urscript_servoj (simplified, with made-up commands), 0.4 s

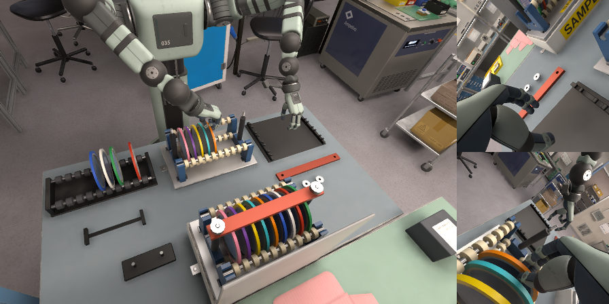R joints 126 12 33 89 -6 -36 -76, 514 -3 156, 1 3 -100, 2 100 3, 3, tips 13 31 105, 20 46 106, 5 47 106, -8 35 49. L joints 132 47 31 106 35 10 -38, 553 298 117, 0 -1 -100, -100 0 0, 41, tips 12 -13 104, 20 -66 105, 5 -66 105, -8 -34 55. Torso joints 766. Base. Camera 1041 -228 734, -55 32 -77, 41 91 9
right: servoj([2.1978, 0.2133, 0.5714, 1.5469, -0.1111, -0.6246, -1.3210])
right: rq_move(246)
right: set_thumb([0.013, 0.031, 0.105])
right: set_index([0.020, 0.046, 0.106])
right: set_middle([0.005, 0.047, 0.106])
right: set_ring([-0.008, 0.035, 0.049])
left: servoj([2.3039, 0.8235, 0.5405, 1.8489, 0.6089, 0.1717, -0.6620])
left: rq_move(125)
left: set_thumb([0.012, -0.013, 0.104])
left: set_index([0.020, -0.066, 0.105])
left: set_middle([0.005, -0.066, 0.105])
left: set_ring([-0.008, -0.034, 0.055])
set_torso([0.766])
set_base([0.000, 0.000, 0.0000])

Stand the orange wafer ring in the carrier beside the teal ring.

right: servoj([2.1973, 0.2132, 0.5712, 1.5480, -0.1102, -0.6211, -1.3182])
right: rq_move(241)
right: set_thumb([0.013, 0.030, 0.105])
right: set_index([0.020, 0.048, 0.106])
right: set_middle([0.005, 0.048, 0.106])
left: servoj([2.3029, 0.8229, 0.5407, 1.8477, 0.6086, 0.1711, -0.6621])
left: rq_move(124)
set_base([0.000, 0.000, 0.0001])
